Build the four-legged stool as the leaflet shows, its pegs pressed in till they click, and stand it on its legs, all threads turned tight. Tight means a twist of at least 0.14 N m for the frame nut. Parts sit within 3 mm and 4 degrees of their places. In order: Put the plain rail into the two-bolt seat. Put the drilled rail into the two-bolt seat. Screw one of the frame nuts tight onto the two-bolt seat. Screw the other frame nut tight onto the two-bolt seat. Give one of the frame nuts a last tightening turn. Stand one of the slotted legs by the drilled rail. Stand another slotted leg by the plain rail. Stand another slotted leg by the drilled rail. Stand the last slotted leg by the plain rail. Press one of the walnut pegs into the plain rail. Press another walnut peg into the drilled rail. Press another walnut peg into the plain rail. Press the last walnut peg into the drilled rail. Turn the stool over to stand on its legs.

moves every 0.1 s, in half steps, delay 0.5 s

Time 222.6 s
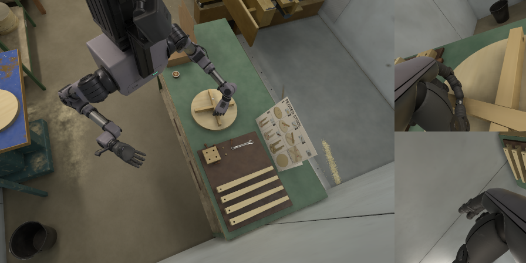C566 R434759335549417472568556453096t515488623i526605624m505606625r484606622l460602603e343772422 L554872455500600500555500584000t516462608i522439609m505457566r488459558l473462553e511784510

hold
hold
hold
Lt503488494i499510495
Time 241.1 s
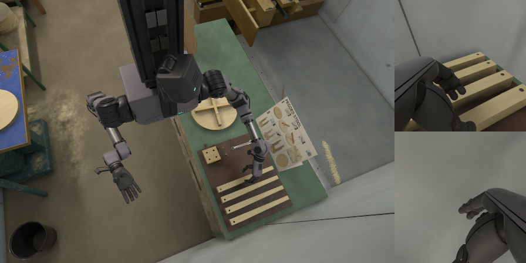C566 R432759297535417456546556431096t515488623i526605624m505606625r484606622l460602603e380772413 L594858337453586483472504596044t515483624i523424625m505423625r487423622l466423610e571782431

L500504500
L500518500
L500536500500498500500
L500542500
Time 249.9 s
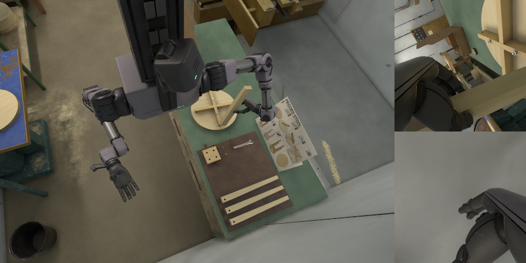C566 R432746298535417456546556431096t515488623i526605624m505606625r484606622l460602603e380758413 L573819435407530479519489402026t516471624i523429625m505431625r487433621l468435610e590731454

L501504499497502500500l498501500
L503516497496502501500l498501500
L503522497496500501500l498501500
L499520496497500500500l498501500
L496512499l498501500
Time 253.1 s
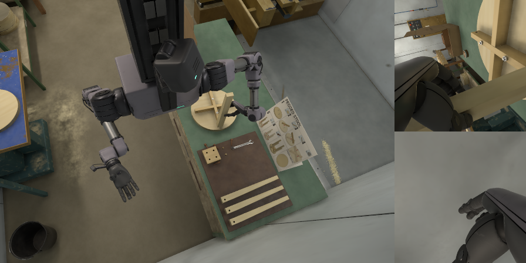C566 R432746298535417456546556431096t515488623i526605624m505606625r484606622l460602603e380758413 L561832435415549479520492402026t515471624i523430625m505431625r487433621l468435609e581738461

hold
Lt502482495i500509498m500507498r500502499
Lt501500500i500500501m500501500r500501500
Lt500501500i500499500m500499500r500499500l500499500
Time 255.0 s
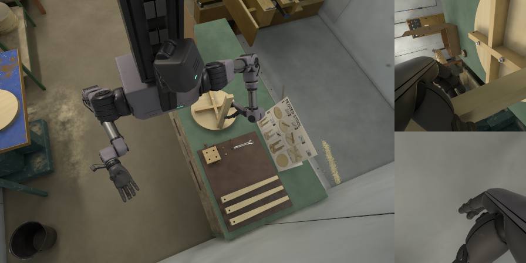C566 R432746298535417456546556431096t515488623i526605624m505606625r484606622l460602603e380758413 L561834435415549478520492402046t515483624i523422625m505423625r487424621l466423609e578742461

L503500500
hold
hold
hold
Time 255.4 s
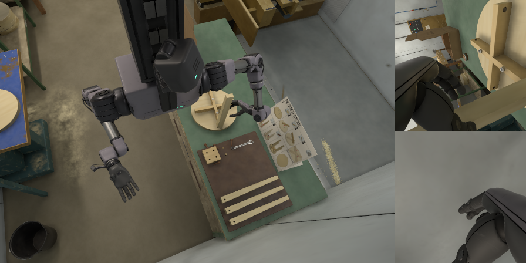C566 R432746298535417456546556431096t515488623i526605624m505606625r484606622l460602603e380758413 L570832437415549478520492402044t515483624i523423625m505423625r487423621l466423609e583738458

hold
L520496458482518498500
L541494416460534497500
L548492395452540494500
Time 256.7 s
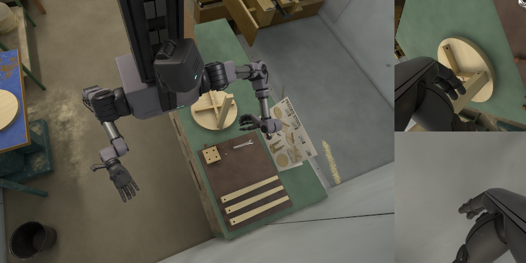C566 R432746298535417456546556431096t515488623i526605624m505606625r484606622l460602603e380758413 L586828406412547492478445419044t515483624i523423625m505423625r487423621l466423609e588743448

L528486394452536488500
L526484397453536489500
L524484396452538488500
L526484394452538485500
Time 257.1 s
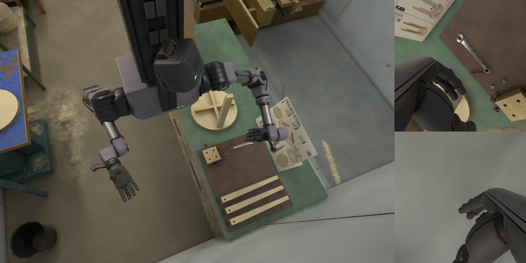C566 R432746298535417456546556431096t515488623i526605624m505606625r484606622l460602603e380758413 L594825384414551500455424453044t515483624i523423625m505423625r487423621l466423609e587750441

L524484396454536484500
L523484394454536484500
L521484396454536484500
L520484394454536484500
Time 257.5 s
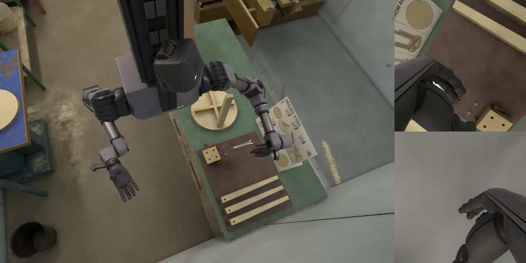C566 R432746298535417456546556431096t515488623i526605624m505606625r484606622l460602603e380758413 L600822361420559505440420497044t515483624i523423625m505423625r487423621l466423609e585758430

L519484396454536481500
L517482394455536480500
L517484397456534478500
L517482394455534477500
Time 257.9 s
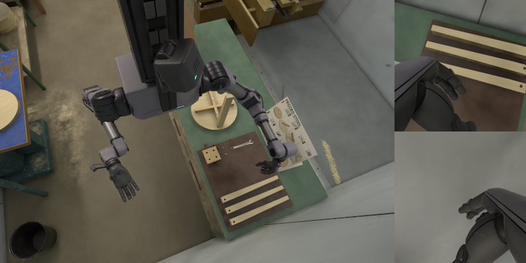C566 R432746298535417456546556431096t515488623i526605624m505606625r484606622l460602603e380758413 L606819337429570504438434542044t515483624i523423625m505423625r487423621l466423609e582764417

L513482398455532477500
L511484405458528477500
L505492442473516484500
L500498480
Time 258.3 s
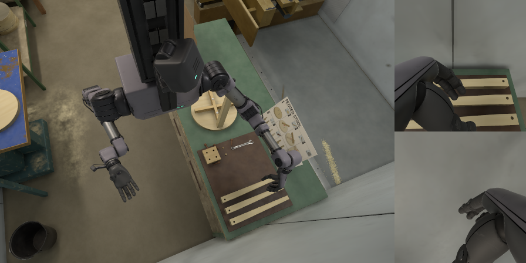C566 R432746298535417456546556431096t515488623i526605624m505606625r484606622l460602603e380758413 L611815314439579498448462577044t515483624i523424625m505423625r487423621l466423609e580767401

hold
L501502501500500500500
hold
hold
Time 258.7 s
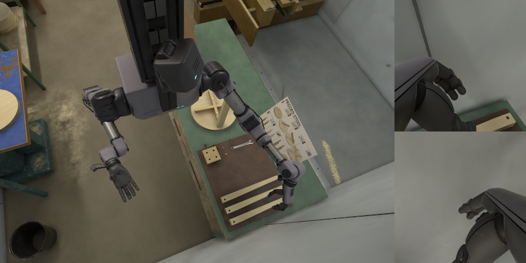C566 R432746298535417456546556431096t515488623i526605624m505606625r484606622l460602603e380758413 L615811291451586484466499594044t515483624i523424625m505423625r487423621l466423609e579764384

hold
hold
R500502500 L500502500
R500510500e500510500 L500510500e500510500
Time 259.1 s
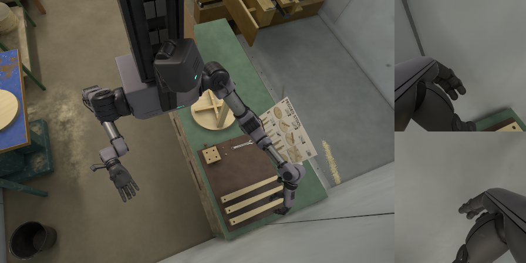C566 R432746298535417456546556431096t515488623i526605624m505606625r484606622l460602603e380758413 L615811289454587482469504595044t515483624i523424625m505423625r487423621l466423609e578764383

R500522500e500524500 L499522499e500524500
R500534500e500536500 L497534500e500536500
R500542500e503542500 L500542500e500540500
R500550500e506546500 L501552501e500542497
R500548500e506544500 L500548500e499540499
R500544500e503542500 L499542499e499540499
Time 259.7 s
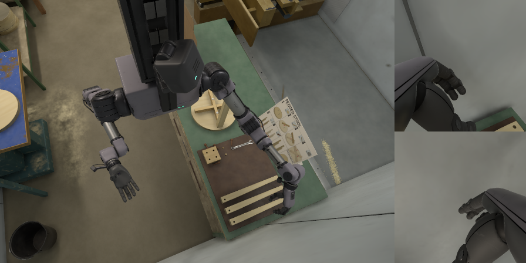C566 R432747298535417456546556431096t515488623i526605624m505606625r484606622l460602603e380759413 L615812289454587482469503595044t515483624i523424625m505423625r487423621l466423609e578765382

R500538500e500540500 L500538500e500538500
R500540500e500540500 L500540500e500540500
R500538500e500540500 L500540500e500540500
R500540500e500540500 L500540500e500540500
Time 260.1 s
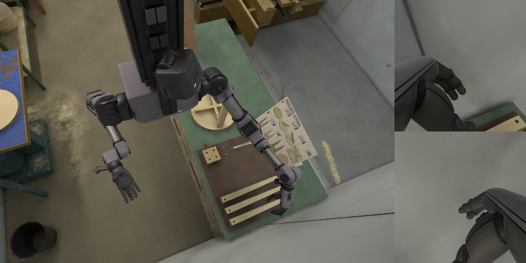C566 R432757298535417456546556431096t515488623i526605624m505606625r484606622l460602603e381768413 L615823289453587482469503595044t515483624i523424625m505423625r487423621l466423609e578773382

R500536500e500538500 L500536500e500538500
R500538500e500540500 L500538500e500538500
R500538500e500540500 L500538500e500538500
R500542500e500542500 L500540500e500540500
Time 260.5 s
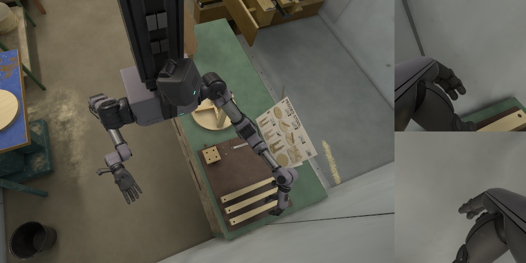C566 R432767298535417456546556431096t515488623i526605624m505606625r484606622l460602603e381777413 L615832289453587482469503595044t515483624i523424625m505423625r487423621l466423609e578782382

R500538500e500540500 L500538500e500540500
R500538500e500540500 L500538500e500540500
R500540500e500540500 L500540500e500540500
R500538500e500538500 L500538500e500540500
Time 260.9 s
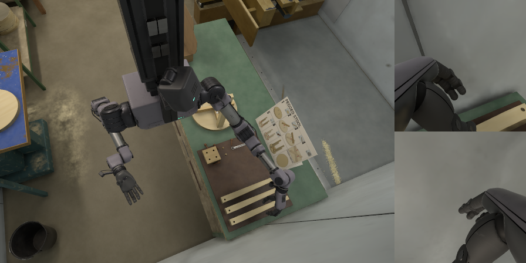C566 R432775298535417456546556431096t515488623i526605624m505606625r484606622l460602603e381785413 L615840289454587482469503595044t515483624i523424625m505423625r487423621l466423609e578791382

R500536500e497538500 L500536500e500538500
R500530500e494536500 L500530500e503538503
R500520500e494528500 L500520500e503532503
L500510500
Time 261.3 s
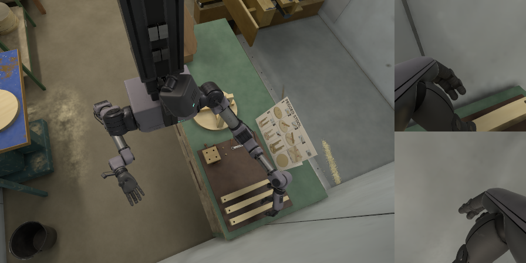C566 R432784297535417456546556431096t515488623i526605624m505606625r484606622l460602603e381794413 L615849289453587482469503595044t515483624i523424625m505423625r487423621l466423609e578800382

R500502500
hold
hold
hold
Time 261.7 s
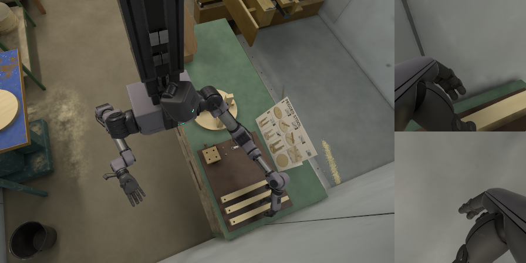C566 R432791298535417456546556431096t515488623i526605624m505606625r484606622l460602603e381803413 L615856289453587482469503595044t515483624i523424625m505423625r487423621l466423609e578808382

L494526494
L489546491500502500500
L490534493
hold
hold
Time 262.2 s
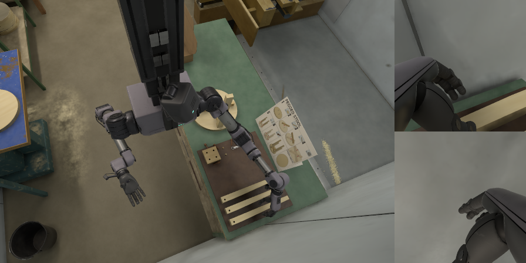C566 R432792298535417456546556431096t515488623i526605624m505606625r484606622l460602603e380804413 L615857289454587482469503595044t515483624i523424625m505423625r487423621l466423609e578810383

hold
L499520501
L499540501
L499544499
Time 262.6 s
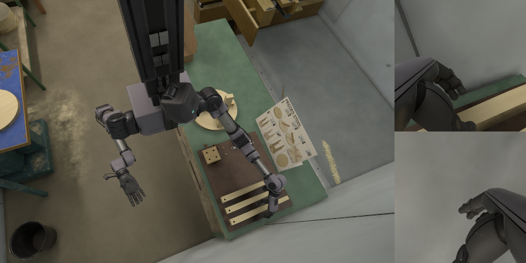C566 R432792297535417456546556431096t515488623i526605624m505606625r484606622l460602603e380804413 L613863287453586482470503595044t515483624i523424625m505423625r487423621l466423609e577810379

L499542499
L500540500
L501536501
L500522500
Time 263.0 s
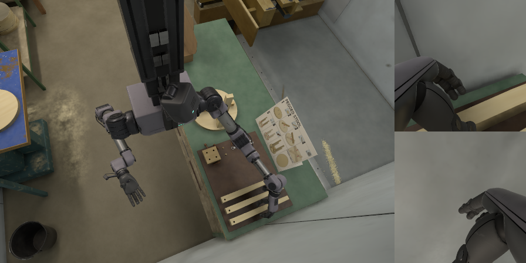C566 R432792298535417456546556431096t515488623i526605624m505606625r484606622l460602603e380804413 L613865288453587482470503595044t515483624i523424625m505423625r487423621l466423609e576810379

hold
L500500500
hold
Lt500498500i500502500m500502500r500501500l500502500
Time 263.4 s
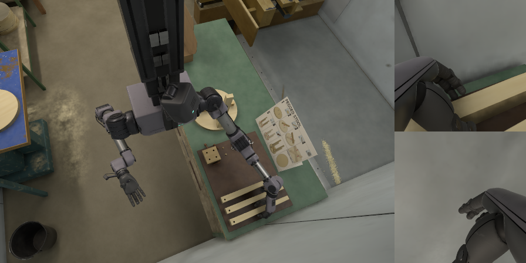C566 R432792298535417456546556431096t515488623i526605624m505606625r484606622l460602603e380804413 L613874288453586482470503595044t515483624i523424625m505423625r487423621l466423609e576809374

Lt500495500i500505500m500505500r500505500l501505500
Lm500505500l501505500
Lt500496500i500505500m500505500r500505500l501505500
Lt500496500i500501500m500505500r500504500l501505500
Lt500496500m500505500r500504500l501505500
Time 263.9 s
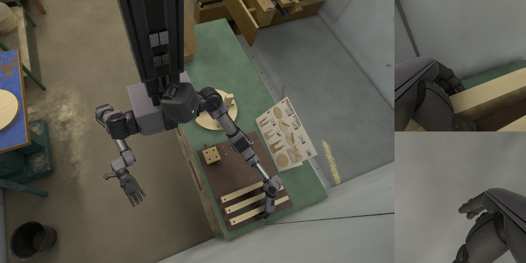C566 R432792298535417456546556431096t515488623i526605624m505606625r484606622l460602603e380804413 L613877288453587482470503595044t515483624i523424625m505423625r487423621l466423609e576808372

Lt500496500m500502500r500504500l501505500
Lt500496500m500500499r500504500l501505500
Lt500499500i500501500m500501500r500504500l500502500
Lt501486496i499508498m500506498r500501500
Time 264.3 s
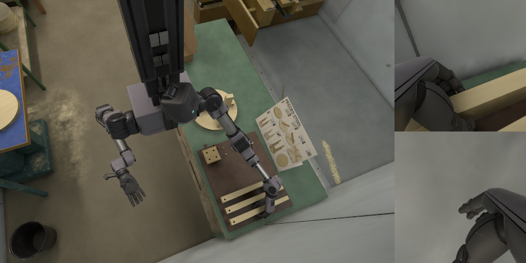C566 R432792297535417456546556431096t515488623i526605624m505606625r484606622l460602603e380804413 L613877287453587482470504595034t515478624i523428626m505429625r487429621l467429609e576808372

Lt502473490i499515496m500510497r500503499l500501500
Lt504464484i498519494m500512496r500505498l500502500
Lt504465485
Li498520494m500513495l500503500
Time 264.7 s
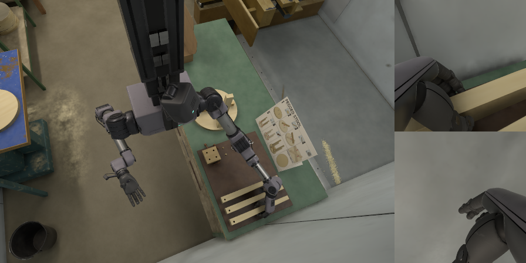C566 R432792297535417456546556431096t515488623i526605624m505606625r484606622l460602603e380804413 L613877287453587482470504595030t515475625i523428625m505431626r487433622l468435609e576808372

hold
Lm500513496
Lm500512496l500501500
L500494500
L500462500
L501424499
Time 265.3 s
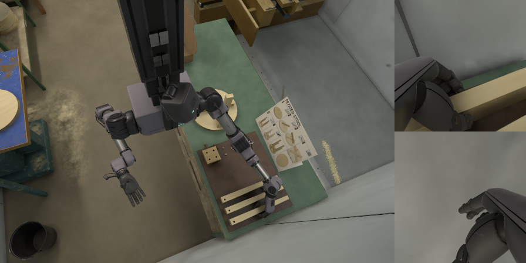C566 R432792298535417456546556431096t515488623i526605624m505606625r484606622l460602603e380804413 L613877288453587482470504595026t515472624i523430625m505432625r487433621l468436609e576808372

L504404501500498497500
L504398501500496494500
L500392506500490489500
L500384508500486480500
L498382513499484479500
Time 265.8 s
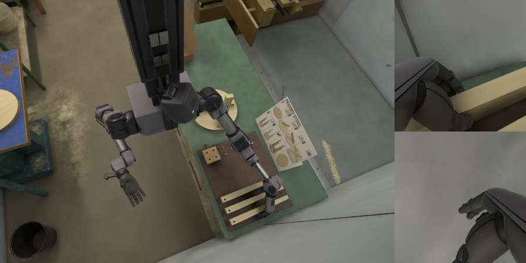C566 R432792298535417456546556431096t515488623i526605624m505606625r484606622l460602603e380804413 L613874288453587482470503595026t515472624i523430625m505432625r487433621l468436610e576809375

L497380514498482477500
L496382515496480476500
L494382517496478476500
L494384520495478477500
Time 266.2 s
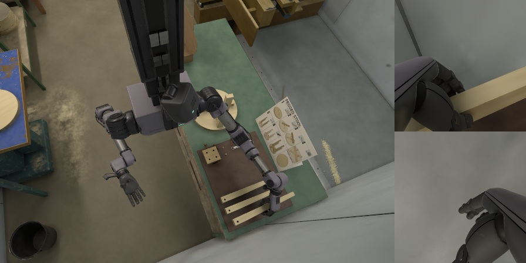C566 R432792298535417456546556431096t515488623i526605624m505606625r484606622l460602603e380804413 L614852288459589480466505594026t515472624i523430625m505432625r487433621l468436610e577812386

L494382520492478477500
L494384523492478477500
L494386525490478479500
L494384528488478479500
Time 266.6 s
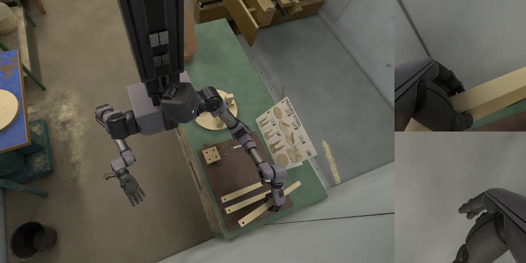C566 R432792298535417456546556431096t515488623i526605624m505606625r484606622l460602603e380804413 L614826292479594474454514588026t515472624i523430625m505432625r487434621l468436610e578813393

L495384530488478479500
L497388528486478480500
L497388528485478481500
L498388530485476481500
